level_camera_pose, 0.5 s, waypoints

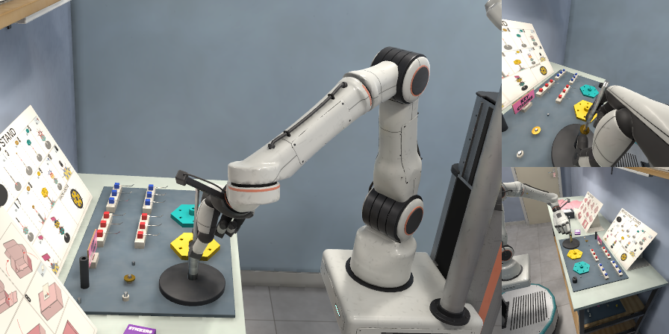R -66 609 971, -34 94 6, 1 -6 100, 21, tips 24 37 154, 24 96 157, 9 62 104, -14 57 92, -30 55 84. Base. Camera 721, 4 40 92, 100 -9 0
R484652493466594506501494600021t500500500i500500500m500500500r500500500l500500500 B500500500

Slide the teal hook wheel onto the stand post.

R488648494466594506501494600021r500500501l501500501
